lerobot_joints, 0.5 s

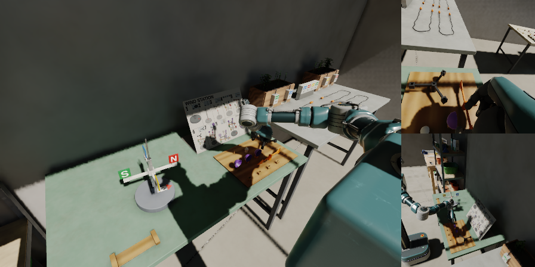R joints 63 56 -78 92 42 -108 160, 535 -406 148, 31 -19 -93, -50 -87 1, 17, tips 15 24 125, 15 70 125, 6 43 74, -10 40 66, -21 39 60. Torso joints 731. Base. Camera 88 270 683, 67 -49 -56, -58 -81 2
{"j1.pos": 63.4, "j2.pos": 56.2, "j3.pos": -78.0, "j4.pos": 92.1, "j5.pos": 42.2, "j6.pos": -107.5, "j7.pos": 160.4, "grip.pos": 18, "thumb_x.pos": 15.1, "thumb_y.pos": 24.4, "thumb_z.pos": 124.7, "index_x.pos": 15.5, "index_y.pos": 70.2, "index_z.pos": 125.4, "middle_x.pos": 6.4, "middle_y.pos": 43.4, "middle_z.pos": 73.9, "ring_x.pos": -9.8, "ring_y.pos": 40.2, "ring_z.pos": 66.2, "little_x.pos": -21.4, "little_y.pos": 39.3, "little_z.pos": 59.6, "t1.pos": 731.2, "forward.pos": 0.0, "left.pos": 0.0, "turn_left.pos": 0.0}

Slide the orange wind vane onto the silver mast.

{"j1.pos": 55.7, "j2.pos": 59.9, "j3.pos": -76.5, "j4.pos": 85.2, "j5.pos": 42.7, "j6.pos": -101.6, "j7.pos": 167.0, "grip.pos": 18, "thumb_x.pos": 15.2, "thumb_y.pos": 24.0, "thumb_z.pos": 124.7, "index_x.pos": 15.4, "index_y.pos": 70.1, "index_z.pos": 125.5, "middle_x.pos": 6.3, "middle_y.pos": 43.4, "middle_z.pos": 73.9, "ring_x.pos": -9.8, "ring_y.pos": 40.2, "ring_z.pos": 66.2, "little_x.pos": -21.2, "little_y.pos": 39.3, "little_z.pos": 59.7, "t1.pos": 731.2, "forward.pos": 0.0, "left.pos": 0.0, "turn_left.pos": 0.0}
